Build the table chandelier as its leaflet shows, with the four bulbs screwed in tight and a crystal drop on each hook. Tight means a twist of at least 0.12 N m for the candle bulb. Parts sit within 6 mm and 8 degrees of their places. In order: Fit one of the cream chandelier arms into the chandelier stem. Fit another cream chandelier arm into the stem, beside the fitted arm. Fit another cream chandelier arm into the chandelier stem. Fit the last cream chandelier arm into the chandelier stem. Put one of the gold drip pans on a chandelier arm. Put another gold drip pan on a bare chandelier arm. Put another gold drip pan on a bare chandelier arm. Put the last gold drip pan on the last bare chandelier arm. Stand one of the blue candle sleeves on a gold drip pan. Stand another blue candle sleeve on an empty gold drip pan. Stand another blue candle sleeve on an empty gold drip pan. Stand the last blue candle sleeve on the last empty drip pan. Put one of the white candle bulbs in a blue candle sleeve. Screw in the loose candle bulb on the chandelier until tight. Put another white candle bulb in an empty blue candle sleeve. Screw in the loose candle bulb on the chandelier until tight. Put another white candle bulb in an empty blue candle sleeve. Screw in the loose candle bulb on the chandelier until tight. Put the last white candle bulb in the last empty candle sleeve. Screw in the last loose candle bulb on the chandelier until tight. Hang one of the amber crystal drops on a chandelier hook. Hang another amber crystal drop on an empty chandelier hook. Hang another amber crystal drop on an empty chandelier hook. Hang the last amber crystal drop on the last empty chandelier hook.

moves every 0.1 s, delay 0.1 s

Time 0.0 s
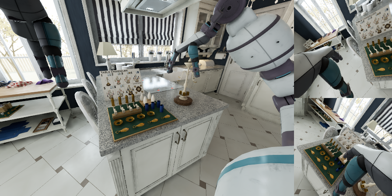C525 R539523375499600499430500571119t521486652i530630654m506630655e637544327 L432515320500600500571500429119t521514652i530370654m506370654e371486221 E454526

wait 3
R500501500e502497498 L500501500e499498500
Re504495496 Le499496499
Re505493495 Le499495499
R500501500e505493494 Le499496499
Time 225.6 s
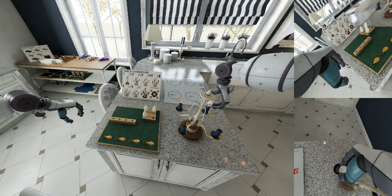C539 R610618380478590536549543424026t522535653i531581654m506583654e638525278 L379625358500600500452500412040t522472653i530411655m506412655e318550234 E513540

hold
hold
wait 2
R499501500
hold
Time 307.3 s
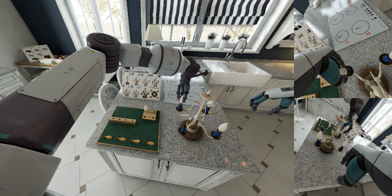C539 R663605349500600500419500559046t521525653i530591654m506592654e658559229 L561616389489591459477458412027t521465653i530418655m506418654e452530354 E513540

L502501497499554499500t502479494i500515496m500507498
L502500496499553499500e499516502
L502500496500552499500e501515501
L501500496500552499500t502480494i499514496e504515501
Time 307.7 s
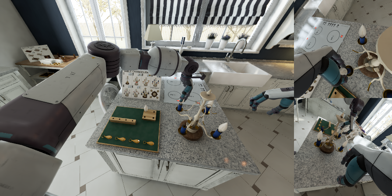C539 R663605348500600500419500559046t521525653i530591654m506592654e659559229 L561616388466590474428457445027t522465653i531418655m506418655e452536355 E513540

L500500495499552499500m500506497e504525501
L499500496499553500500i499513496e506529500
L497501497499553500500t502481495e509524499
L497500497499554500500t502480494i499514496
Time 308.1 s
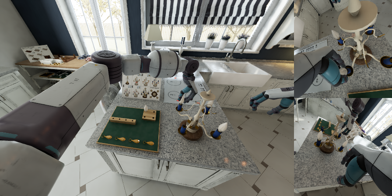C539 R663605348500600500419500559046t521525653i530591654m506592654e658559229 L560616388459591504409458507027t522465653i530418655m505418654e454546355 E513540

L497500497500554501500t503478494i499516496m501507498e513504498
L496500497500555501500t502477493i499517495m501508497e513498499
L495499499500556501500e513497499
L495500500500558501500e511500499
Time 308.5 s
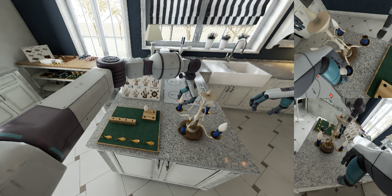C539 R663605348500600500419500559046t521525653i530591654m506592654e658559229 L559617388476591534447459574027t522465653i530417655m506418654e458547355 E513540

L495500501500560501500t502478493e510500498
L494500502501562501500e507498499
L495500503501562501500e505496499
L495500504501562501500e502494500
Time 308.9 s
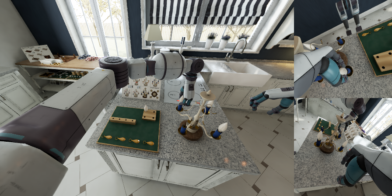C539 R663605348500600500419500559046t521525653i530591654m506592654e658559229 L559617388507591541511458590027t522465653i530417655m506418654e460547354 E513540

L496499505501562501500e500493500
L497500505501560501500e497492500
L498499504501545500500e497493500
L499500502501522500500e498496500
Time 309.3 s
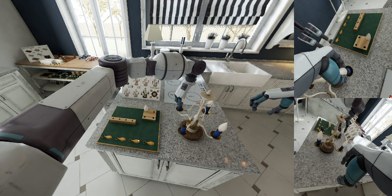C539 R663605349500600500419500559046t521525653i530591654m506592654e658559229 L559617389537591521578458547027t522465653i530417655m506418654e459545354 E513540

hold
hold
L500499501500500500500t502484496i500512497m500505498
Lt500495499i500504499m500502499
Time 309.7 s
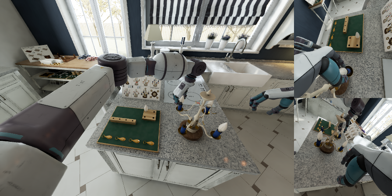C539 R663605349500600500419500559046t521525653i530591654m506592654e658559230 L559617389538591519580458543027t522465653i530417655m506418654e459544354 E513540

Lt500501500i500499500m500499500
hold
Lt500501500i500499500m500499500
hold
